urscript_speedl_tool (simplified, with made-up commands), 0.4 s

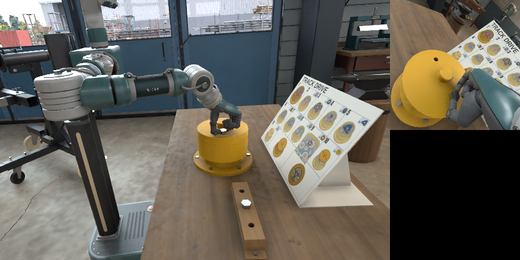R 75 323 693, -1 100 0, 83 1 55, 9, tips 18 29 106, 18 63 108, 7 43 72, -10 40 64, -22 39 58. Base. Camera 453, -2 40 92, 100 6 0

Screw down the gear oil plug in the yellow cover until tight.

speedl(in_tool([0.000, -0.004, 0.003, 0.00, 0.00, 1.57]), a=5)
rq_move(255)
set_thumb([0.003, 0.020, -0.013])
set_index([0.005, -0.018, -0.014])
set_middle([0.000, 0.000, -0.007])
set_ring([0.000, 0.000, -0.005])
set_little([0.000, 0.000, -0.006])
set_base([0.000, 0.000, -0.002])
